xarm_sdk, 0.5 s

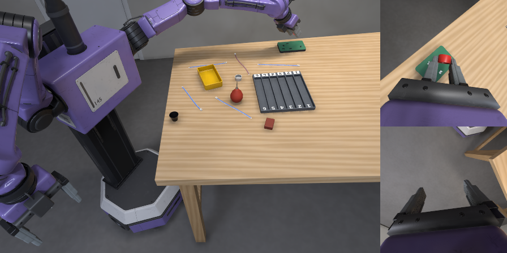R 438 -423 233, 0 0 -100, 0 100 0, 94. L 593 738 84, 33 53 -78, 91 -39 12, 29. Base. Camera 842 -420 719, -43 52 -74, 84 53 -12
right.set_servo_cartesian([437.9, -422.6, 233.5, -180.0, 0.0, -180.0])
right.set_gripper_position(850)
left.set_servo_cartesian([592.8, 737.6, 83.8, 171.5, -37.8, 72.1])
left.set_gripper_position(263)
base.move(0.0, 0.0, 0.0)

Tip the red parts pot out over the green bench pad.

right.set_servo_cartesian([437.8, -422.8, 233.4, -180.0, 0.0, -180.0])
left.set_servo_cartesian([597.2, 743.7, 57.8, 180.2, -38.9, 58.9])
left.set_gripper_position(219)
base.move(0.1, 0.0, 0.0)
